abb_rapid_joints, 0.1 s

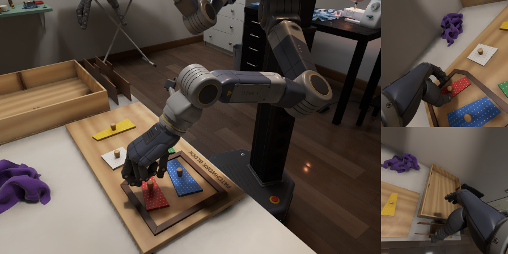R joints -50 85 31 62 -53 -98 7, 582 62 289, 0 0 -100, 100 0 0, 96, tips 15 -12 123, 21 106 124, 4 106 125, -13 107 122, -28 104 102. L joints 74 65 -63 72 61 -68 -8, 540 513 62, 0 0 -100, -100 -9 0, 35, tips 15 -22 125, 23 -72 126, 7 -72 125, -10 -40 66, -22 -39 59. Torso joints 520. Camera 579 990 506, -23 -80 -56, -96 28 -1
T_ROB_R: MoveAbsJ [-50.0,84.8,31.3,61.5,-52.9,-98.1,7.1], vmax, fine, tool0;
T_ROB_R: g_MoveTo 96.0;
T_ROB_R: Set_thumb [14.9,-12.0,123.1];
T_ROB_R: Set_index [21.1,105.6,124.2];
T_ROB_R: Set_middle [3.9,106.3,125.3];
T_ROB_R: Set_ring [-12.6,106.7,121.6];
T_ROB_R: Set_little [-28.2,104.3,102.2];
T_ROB_L: MoveAbsJ [73.7,64.8,-63.5,71.9,61.4,-67.6,-7.5], vmax, fine, tool0;
T_ROB_L: g_MoveTo 34.7;
T_ROB_L: Set_thumb [15.1,-21.9,124.5];
T_ROB_L: Set_index [23.2,-71.7,125.9];
T_ROB_L: Set_middle [6.5,-71.5,125.1];
T_ROB_L: Set_ring [-9.7,-40.2,66.1];
T_ROB_L: Set_little [-21.5,-39.0,59.5];
Set_torso [520.2];

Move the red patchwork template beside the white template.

T_ROB_L: MoveAbsJ [73.9,64.8,-63.5,72.4,61.4,-67.8,-7.3], vmax, fine, tool0;
T_ROB_L: g_MoveTo 34.9;
T_ROB_L: Set_thumb [15.2,-21.6,124.5];
T_ROB_L: Set_index [23.2,-71.9,125.9];
T_ROB_L: Set_middle [6.8,-71.6,125.3];
T_ROB_L: Set_ring [-9.7,-40.3,66.2];
T_ROB_L: Set_little [-21.4,-39.0,59.6];
